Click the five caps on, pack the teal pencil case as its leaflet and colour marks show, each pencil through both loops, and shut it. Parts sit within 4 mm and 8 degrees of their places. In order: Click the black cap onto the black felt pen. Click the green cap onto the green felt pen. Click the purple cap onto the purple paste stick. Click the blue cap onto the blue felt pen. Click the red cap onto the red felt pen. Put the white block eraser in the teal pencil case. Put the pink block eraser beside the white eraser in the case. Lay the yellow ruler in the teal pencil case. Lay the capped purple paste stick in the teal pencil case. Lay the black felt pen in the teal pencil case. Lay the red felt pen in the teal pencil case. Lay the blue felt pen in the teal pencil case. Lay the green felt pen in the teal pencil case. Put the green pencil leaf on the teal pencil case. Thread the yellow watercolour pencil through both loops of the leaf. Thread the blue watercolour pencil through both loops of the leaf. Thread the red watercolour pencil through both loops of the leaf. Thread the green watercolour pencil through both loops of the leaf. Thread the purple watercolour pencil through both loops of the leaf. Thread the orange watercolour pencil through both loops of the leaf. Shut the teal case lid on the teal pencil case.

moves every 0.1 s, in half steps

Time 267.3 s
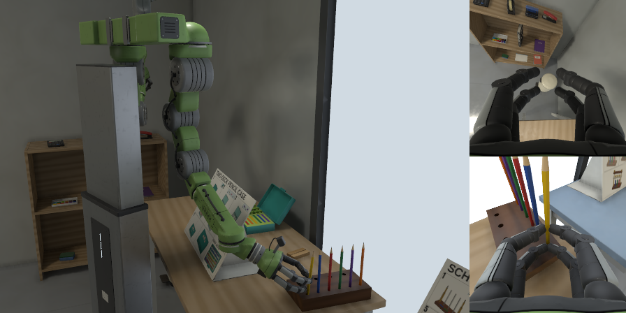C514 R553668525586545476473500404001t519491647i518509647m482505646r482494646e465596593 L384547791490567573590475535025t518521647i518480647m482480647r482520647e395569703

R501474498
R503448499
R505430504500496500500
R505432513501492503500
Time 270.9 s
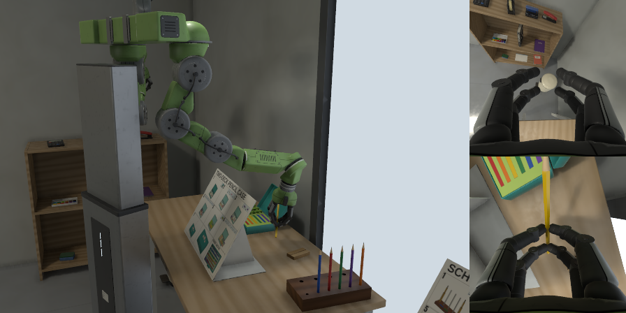C514 R544664631481597516598520499001t519491647i518509647m482505646r482494645e486582596 L384547791490567573590475535025t518521647i518480647m482480647r482520647e395569703

R487510538472476498500
R485506537471476495500
R483504536470476493500
R480502537469478490500
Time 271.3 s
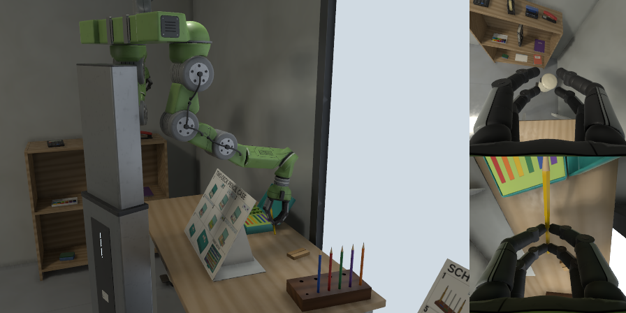C514 R541666638484598492598517511001t519491647i518509647m482505646r482494645e489581603 L384547791490567573590475535025t518521647i518480647m482480647r482520647e395569703

R479498539470480488500
R476494542472480485500
R468490545473480483500
R463486547474482481500
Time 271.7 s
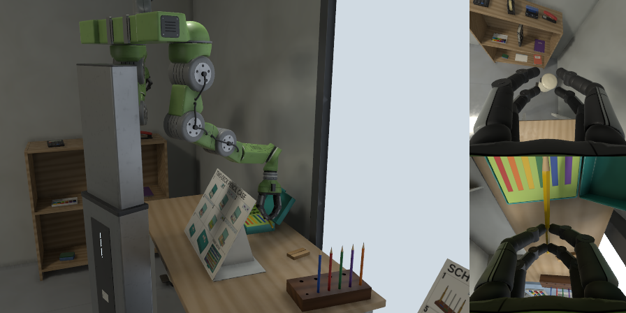C514 R536664647497595470597510522001t519491647i518509647m482505646r482494645e488580611 L384547791490567573590475535025t518521647i518480647m482480647r482520647e395569703

R457484548474484479500
R455484549477484478500
R462498538484488483500
R476510522491494491500
